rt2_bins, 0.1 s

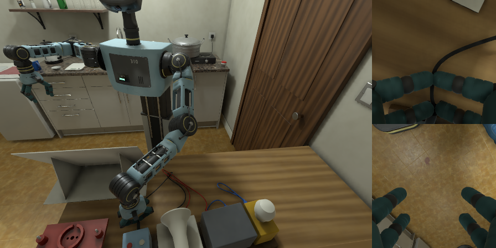R 236 -501 260, 0 -1 -100, 98 -22 0, 64, tips 19 -40 131, 19 40 131, -19 40 131, -19 -39 131. L 556 215 31, -6 -3 -100, -69 72 2, 0, tips 19 5 110, 19 -8 110, -19 -7 109, -19 9 109. Base. Camera 780 465 697, -76 -22 -61, -29 96 2

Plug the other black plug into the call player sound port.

0 128 128 128 128 128 128 109 128 128 128 128 128 128 128 128 128 128 128 128 128 129 128 128 128 128 254 128 128 128 128 128 128 128 128 128 128 128 128 128 128 128
